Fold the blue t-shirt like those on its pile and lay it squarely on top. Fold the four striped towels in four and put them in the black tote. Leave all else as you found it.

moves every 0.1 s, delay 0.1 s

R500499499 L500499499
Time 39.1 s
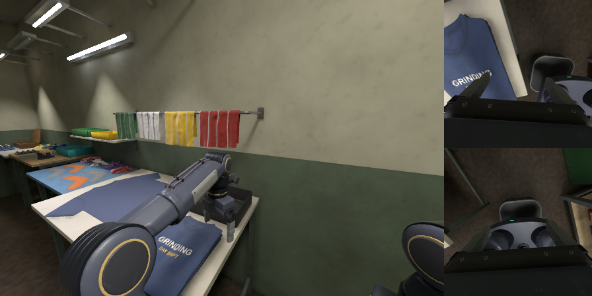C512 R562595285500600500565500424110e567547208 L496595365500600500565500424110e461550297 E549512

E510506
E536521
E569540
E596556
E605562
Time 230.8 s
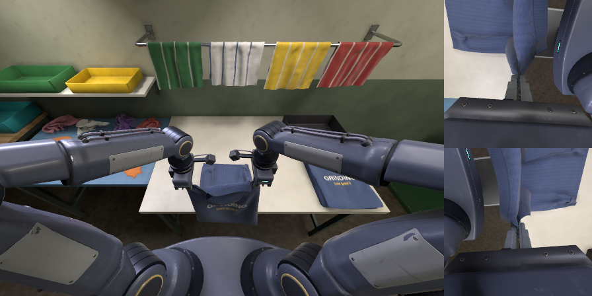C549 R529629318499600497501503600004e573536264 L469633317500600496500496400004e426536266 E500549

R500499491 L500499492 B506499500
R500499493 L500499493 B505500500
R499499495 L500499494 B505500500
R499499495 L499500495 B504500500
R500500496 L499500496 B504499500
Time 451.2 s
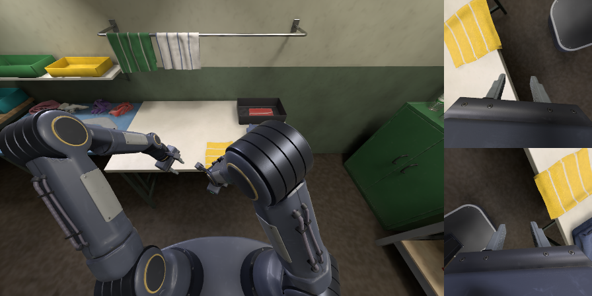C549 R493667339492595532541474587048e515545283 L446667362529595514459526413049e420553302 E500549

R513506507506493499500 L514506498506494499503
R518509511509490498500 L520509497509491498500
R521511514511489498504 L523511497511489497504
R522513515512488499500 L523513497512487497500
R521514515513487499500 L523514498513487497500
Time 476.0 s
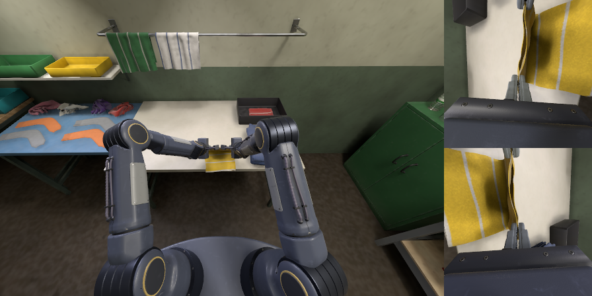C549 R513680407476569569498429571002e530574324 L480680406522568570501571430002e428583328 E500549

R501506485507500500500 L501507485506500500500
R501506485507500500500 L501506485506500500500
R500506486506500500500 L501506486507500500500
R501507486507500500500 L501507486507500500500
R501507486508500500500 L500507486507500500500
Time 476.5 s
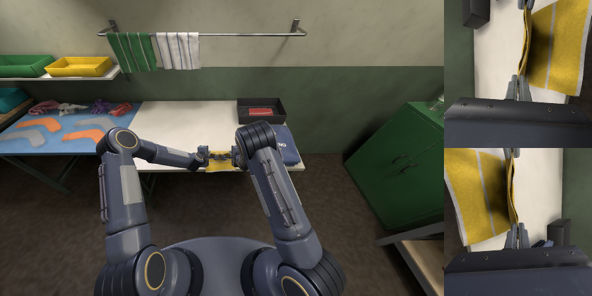C549 R513683399476560576498421562002e518578322 L480684399521560577502579438002e420592329 E500549

R501507486508500500500 L500507487508500500500
R500508487507500500500 L501508487508500500500e491526503
R501509488507501500500 L501509487508500500500
R501509488508500500500 L501509488508501501500
R501509487508500500500 L501510488508500501500
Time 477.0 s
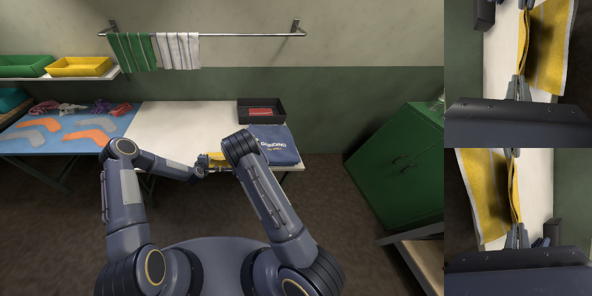C549 R513688393476549584498413550002e510587322 L480688392522548585501587450002e416604330 E500549

R501509488508500500500 L501509488508500500500
R500509488509500501500 L500509487508500500500
R501509488509500501500 L500508488509500500500
R501509488509500500500 L501508488509500500500
R501508490508500500500 L501507490508500500500e499526499
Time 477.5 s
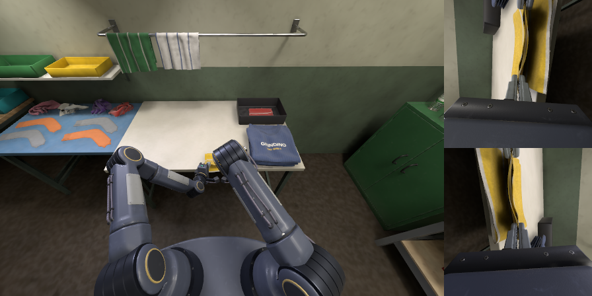C549 R513694386476535591499407536002e505600323 L480694386522535591501593464002e416616331 E500549

R500506491507500500500 L501506491507500500500e500523499
R500504493506500501500 L500505493506500500500
R500503495504500501500 L501503495504500500500
R501501497502500500500 L501501497
L501500498501500501500
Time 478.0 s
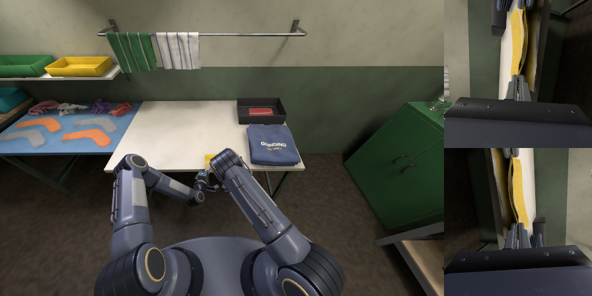C549 R513696383476525594499403526002e503607323 L480696382521525594501597474002e416624331 E500549

L500499499
hold
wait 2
R501499500 L501499500
hold
hold
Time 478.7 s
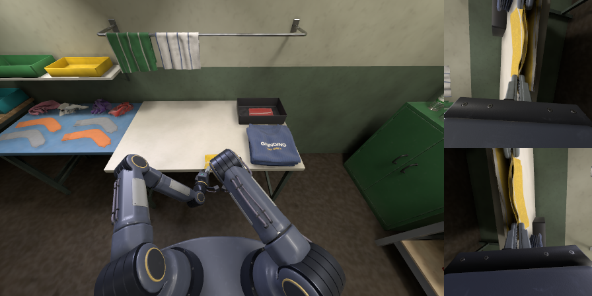C549 R513696383476525594499403526002e503607323 L480696383521525594500597474002e416624331 E500549

hold
R500499499500500500513 L501499499500500500513
hold
hold
hold
hold
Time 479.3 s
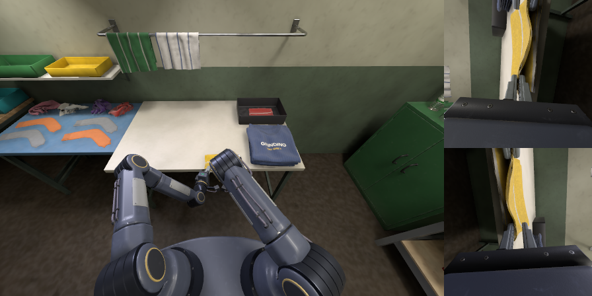C549 R513696383476525594499403526015e503607323 L481696383521525594500597474016e416623331 E500549

hold
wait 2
R501500496500500500503 L501500496
R501500492500500501506 L501500492500500500507
R501500487 L501500487
R501500485501500500514 L500500484500500500514
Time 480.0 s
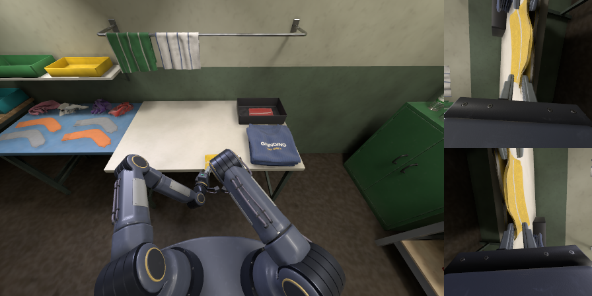C549 R513697380476525594500403526021e503608323 L481697380521525594500597474015e416624331 E500549

R501501484501500500500 L501501484501499500500
R501502484501500500511 L501501484501499500513
R501503485 L501503485501500500500e500511498
R501505487502500500511 L500505487502500500510e499512498
R500507490503500501500 L501507490503500500500e501515498
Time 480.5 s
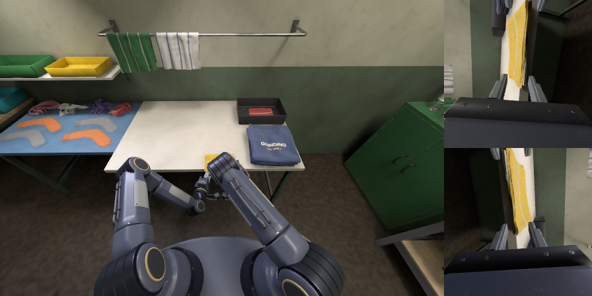C549 R514698372476524594499403524052e501611322 L481698372521523595501597476051e416629330 E500549

R501508493504500501504 L501508493504500500505
R501506496504500500500 L500507496504500500500
R500505498503500500500 L500504498503500500500
L501501499
R501500499 L501500499
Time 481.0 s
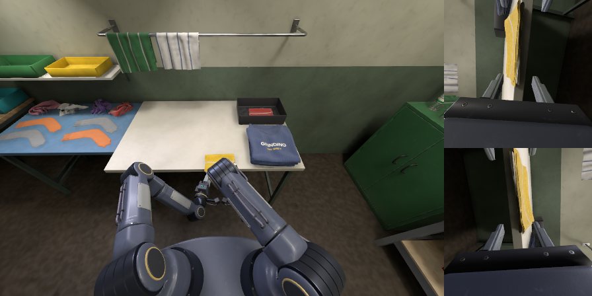C549 R514702371476518595500402519056e501618322 L481702370521518596501598481056e417634330 E500549

hold
hold
R500499504500500500497 L501499504500500500497
R500499509 L501499509500500500491
R500499514501500500500 L500498514501500501500
R500499517 L500498517501500501487
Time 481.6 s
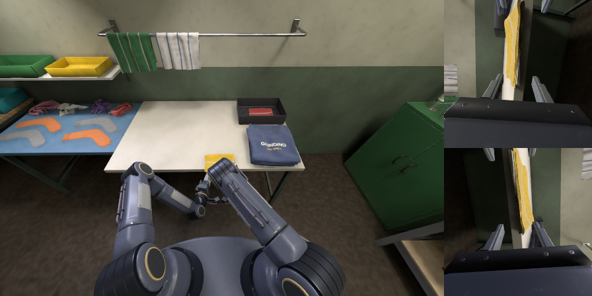C549 R513702373476518595500402519056e501618323 L481702373521518596501598481054e418633330 E500549

R500499517501500500491 L500499517
R501498514501500500489 L500499514
R501499509 L500499510
R500499506 L501499506501501500500
R500499503 L500499503
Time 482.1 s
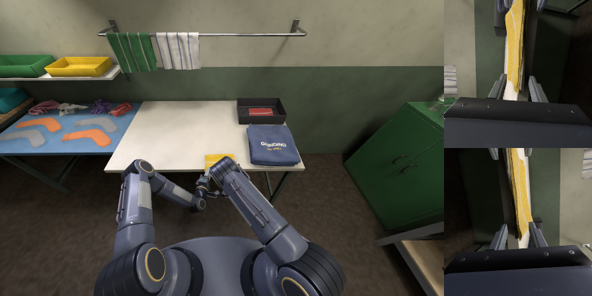C549 R513701381476517596500401517042e503617324 L481701381521518596500598482043e419631331 E500549

hold
hold
L501499499
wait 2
R501499499500500500496 L500499499500500500496
hold
R501499499500500500496 L500499499500500500496
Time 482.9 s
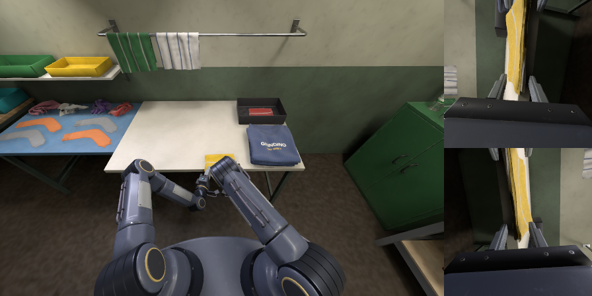C549 R513701382476517596500402517042e503617324 L481701381521517596500598483039e419631331 E500549

L501499499500500500496
hold
R500500500500500500496
L500500499500500500496
R500499499500500500496 L500500499500500500496
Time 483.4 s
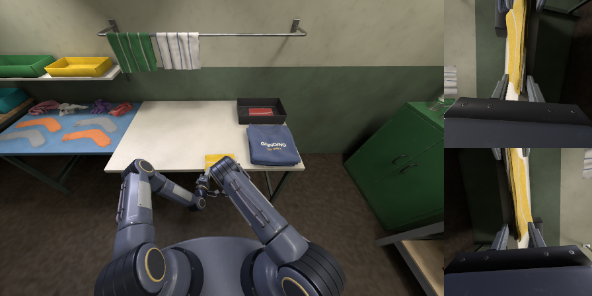C549 R513701382476517596500402518038e503617324 L481701381521517596500598482033e419631331 E500549

L500499500500500500496
L501499500500500501496
R501499499500500500496 L501499499500500501496
L501499499500500500496
R501499499500500500496 L500499499500500500496
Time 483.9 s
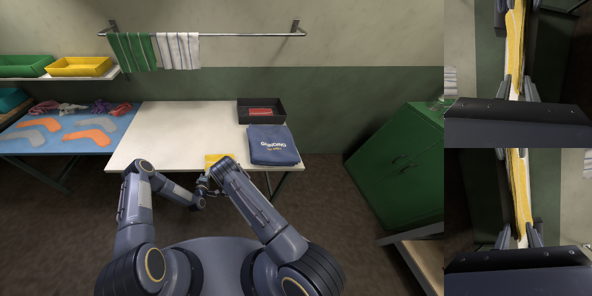C549 R513701382476517595500402518030e503617324 L481701381521517596500598482023e419631331 E500549

L500499499500500500496
R500500499501500500496 L500499499500500500496
L501499499501500500496
R501499499500500500496 L501499499501500500496e499503499
R501499500 L501499499500500500496e498502499
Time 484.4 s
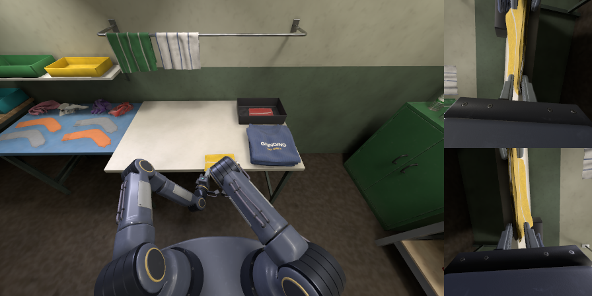C549 R513701382476517596500401517018e503617324 L481701381521517596500599483013e419631331 E500549

R500499500500500500496 L500499499500500500496
hold
R501499499500500500496 L500499500500500500497
hold
R501499499500500500497
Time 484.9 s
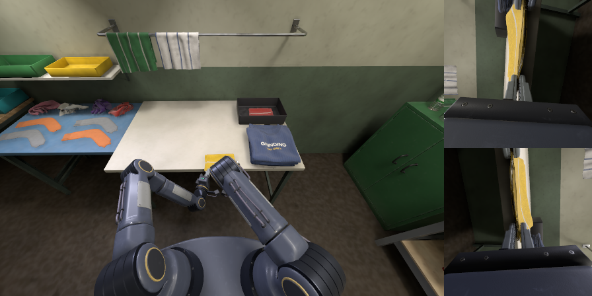C549 R513701382476517596499402517010e503617324 L481701381521517596500598483004e418631331 E500549

R500499499 L501500499
R500499499500500500497 L501500499500500500497
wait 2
L500499499500500500505
hold
R500500499500500500505
L501500499
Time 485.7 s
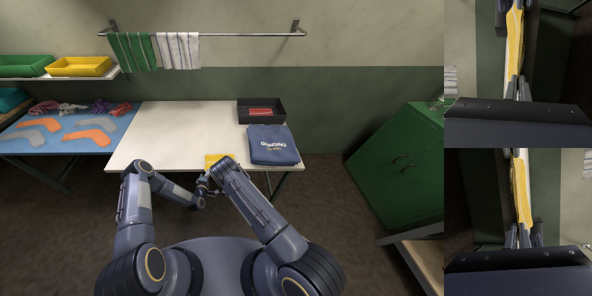C549 R513701382476517596499402517004e503617324 L481701381521517596500598483004e418631331 E500549

hold
hold
hold
hold
R501494499497500500500 L500494499496500500500
R501488500492500500500 L500488500492499500500
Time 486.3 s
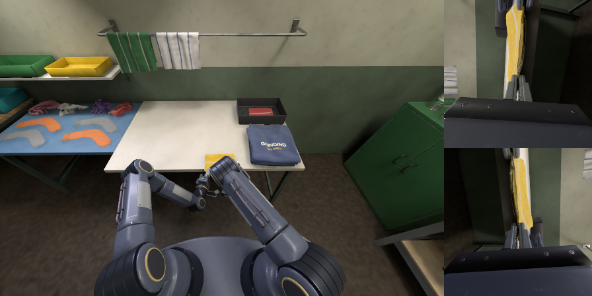C549 R513700382476519595499402519004e503615324 L481700381521519596500598480004e418630331 E500549

R501482501488500500500 L500481502488499500500
R501478502486500500500 L500477502486500500500
R500474503485500500500 L500473503485500500500e493452497
R501473504485500500500 L501473503485500500500e493451494
R501472505485500500500 L501472505485500500500e498449492
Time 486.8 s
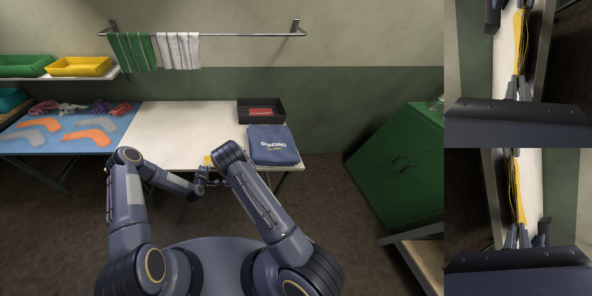C549 R513689384476542587499410543004e506589321 L480689383521543588500590456004e414607330 E500549

R501472506485500500500 L501472506485500500500e502448490
R500472506486500500500 L501472506486500500500e506449488
R500471505486500500500 L500472505486500500500e511450486
R500471503486500500500 L500472503486500500500e514449483
R501470501486500500500 L500470501486500500500e520448480
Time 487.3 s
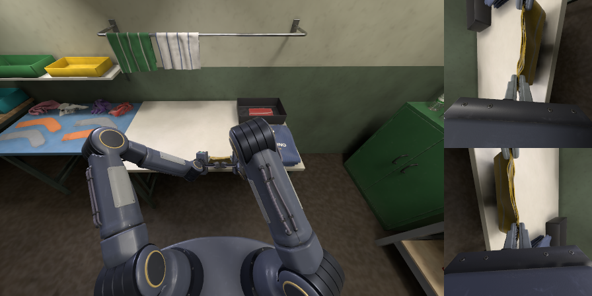C549 R513673387476564573499425566004e521564313 L480674386521565573500575434004e418579323 E500549

R501470499487500500500 L501469498486500500500e529447477
R502471497489500499500 L501470497488499500500e536450475
R501479497492500500500 L501479497492499500500e533465480
R500487498495500500500 L500487498495500500500e526478487
R500491499497500500500 L500496496495500500500e530483491
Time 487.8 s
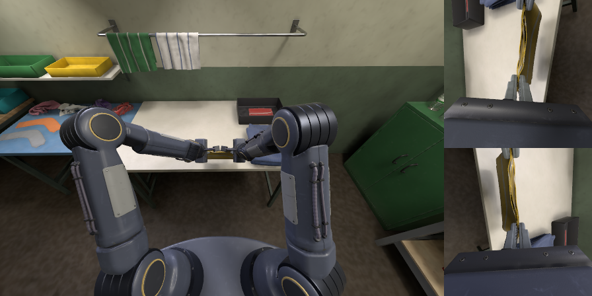C549 R513661386477576561499438578004e540552307 L480661386521577560500562421004e433557312 E500549

R499492498497500500500 L499501493494500501500e548482489
R500492498497500500500 L500492498498500500500e562480484
R501492498497500500500 L501484504501499499500e560486482
R500491498498500500500 L500487501500499499500e554493484
R499489498496499500500 L499488498497500500500e552498484
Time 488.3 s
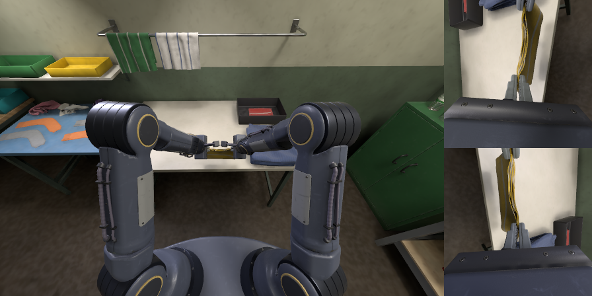C549 R513657386477579556499442581004e547550306 L481657385522579557501558419004e460549303 E500549

R500481497493500500500 L499480496493500501500
R501473495491500500500 L499474494490499501500
R500473494491500500500 L498474493490499501500
R499478495492500500500 L498479495492500500500
R499484496494500500500 L498484496494500500500
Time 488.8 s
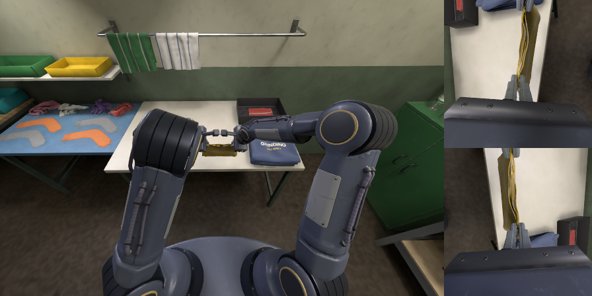C549 R513645384477587544499454589004e560549303 L480645383521587545501546411004e478548294 E500549

R499488497496500500500 L499489497496500500500
L500494498498500500500
hold
hold
hold
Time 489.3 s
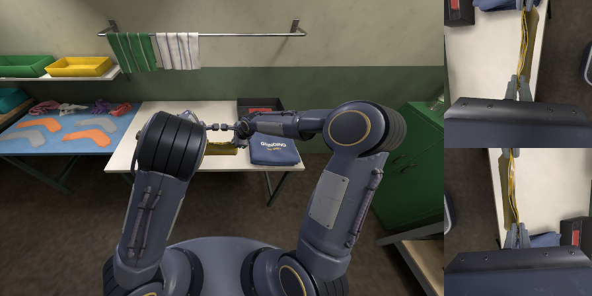C549 R513642383477588541499457591004e561549302 L480642383521589541501542409004e480548293 E500549

R500499498
hold
L499500498
hold
L499499499
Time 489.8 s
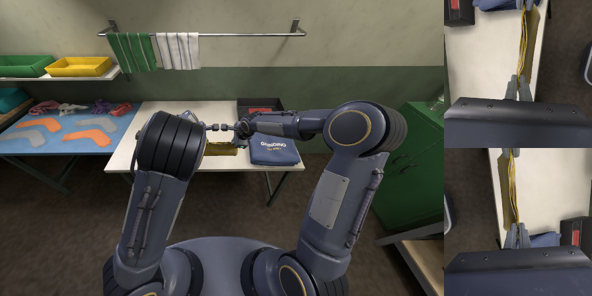C549 R513642383477588541499457590004e561548302 L480642383521588541501542409004e479548293 E500549

hold
hold
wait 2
B502500500
B507499499
B515498497
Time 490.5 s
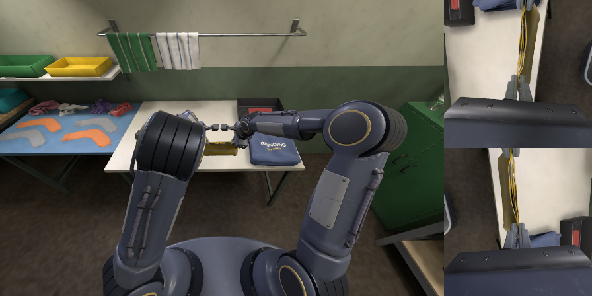C549 R513642383477588541499457590004e561548303 L480642383521588541501542409004e480548294 E500549

B524497495
B532496494
B539494493
B546493492
B551493491
